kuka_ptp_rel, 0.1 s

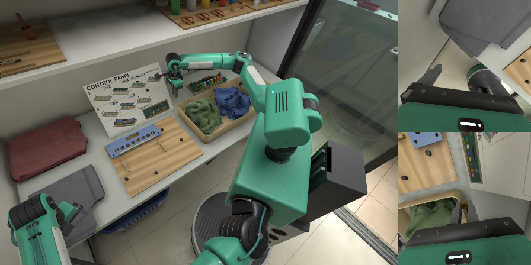R joints 97 54 -90 94 -86 95 -18, 619 -343 999, 0 0 -100, 84 -54 0, 15. L joints 117 64 -113 95 101 -90 29, 584 443 1021, 1 0 -100, 0 -100 0, 110. Torso joints 586. Base. Camera 180 417 1752, 20 -59 -78, -91 -40 6

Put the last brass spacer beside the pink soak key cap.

R: PTP_REL {A1 -0.01, A2 2.41, A3 -0.14, A4 -0.08, A5 -0.29, A6 0.04, A7 -2.50}
R: GRIP(0.0)
L: PTP_REL {A1 -0.04, A2 0.00, A3 -0.02, A4 0.01, A5 -0.02, A6 0.05, A7 0.01}
